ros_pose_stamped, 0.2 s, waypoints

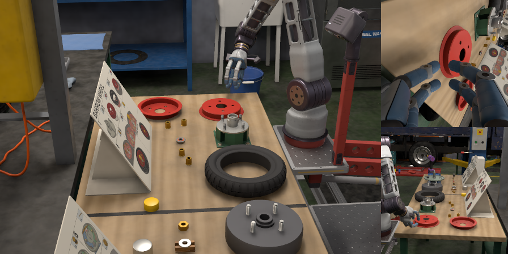R 585 -178 62, 32 70 -64, 26 58 77, 13, tips 18 -14 147, 18 15 147, -18 15 147, -18 -15 147. Base. Camera 869 1739 866, -5 -89 -46, -100 6 -1
pose: {position: {x: 0.5845, y: -0.1775, z: 0.0621}, orientation: {x: 0.193, y: 0.884, z: 0.416, w: 0.092}}
gripper: {position: 0.0129}
thumb: {thumb_x: 0.0183, thumb_y: -0.0144, thumb_z: 0.1467}
index: {index_x: 0.0184, index_y: 0.0145, index_z: 0.1467}
middle: {middle_x: -0.0184, middle_y: 0.0150, middle_z: 0.1468}
ring: {ring_x: -0.0184, ring_y: -0.0146, ring_z: 0.1466}
base: {forward: 0.0000, left: 0.0000, turn_left: 0.000}

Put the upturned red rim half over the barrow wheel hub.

pose: {position: {x: 0.5906, y: -0.1634, z: 0.0611}, orientation: {x: 0.192, y: 0.906, z: 0.369, w: 0.082}}
gripper: {position: 0.0133}
thumb: {thumb_x: 0.0183, thumb_y: -0.0146, thumb_z: 0.1468}
index: {index_x: 0.0184, index_y: 0.0148, index_z: 0.1464}
middle: {middle_x: -0.0184, middle_y: 0.0150, middle_z: 0.1469}
ring: {ring_x: -0.0184, ring_y: -0.0146, ring_z: 0.1462}
base: {forward: 0.0000, left: 0.0001, turn_left: 0.000}
